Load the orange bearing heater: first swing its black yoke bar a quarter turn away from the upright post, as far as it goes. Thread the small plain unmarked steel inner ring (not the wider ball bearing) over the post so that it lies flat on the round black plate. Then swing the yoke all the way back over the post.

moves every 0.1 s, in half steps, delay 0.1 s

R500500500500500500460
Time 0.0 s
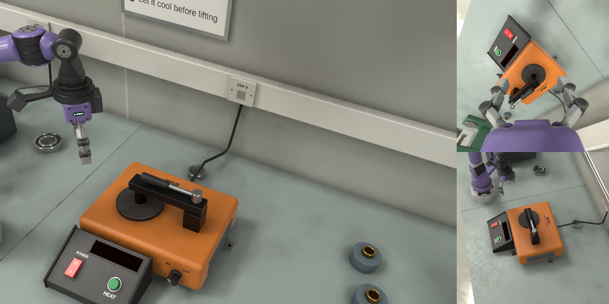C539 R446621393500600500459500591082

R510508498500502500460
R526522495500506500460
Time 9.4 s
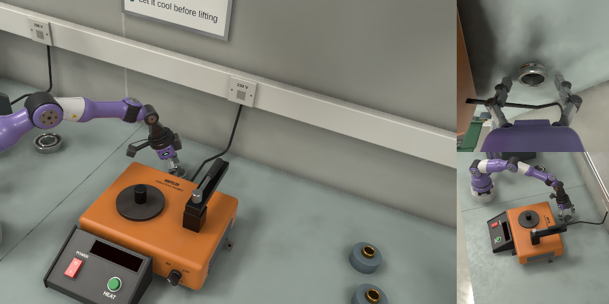C539 R487687456537593507483500599074

R500500500
hold
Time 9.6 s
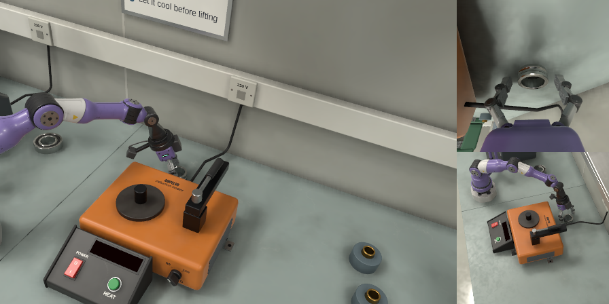C539 R487688456537593507483500599074

hold
R500500500499500498466
hold
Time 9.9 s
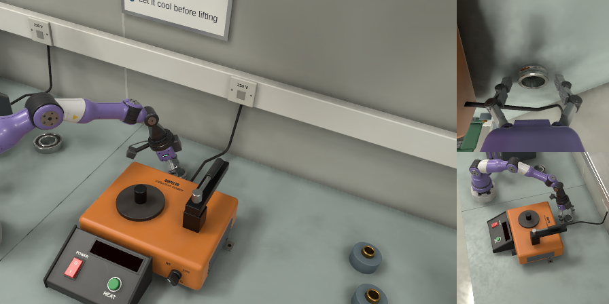C539 R487688456537593507483500599074

hold
hold
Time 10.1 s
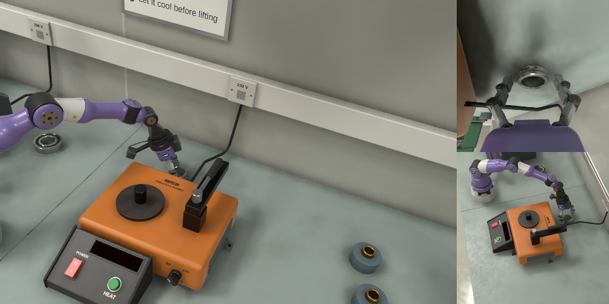C539 R487688456537592506483500599065

hold
hold
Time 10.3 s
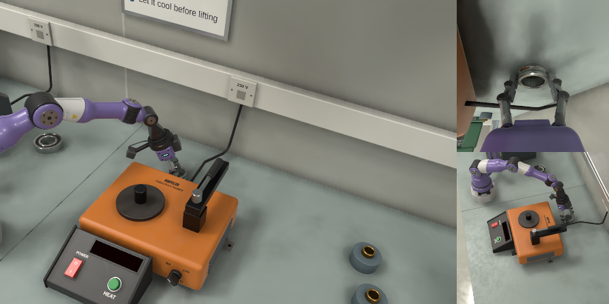C539 R487688456538592506483500599052

R499490498503500503500
R499470498510498507500
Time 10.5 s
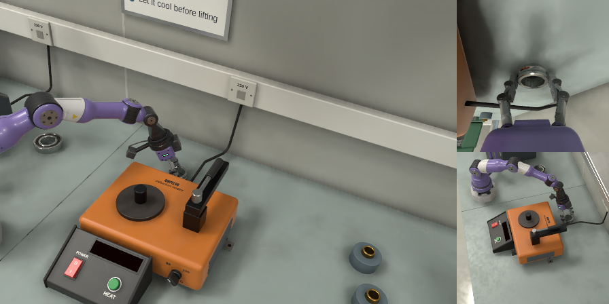C539 R487688456537593507483500599051

R497442493514496507500
R493418484515496509500
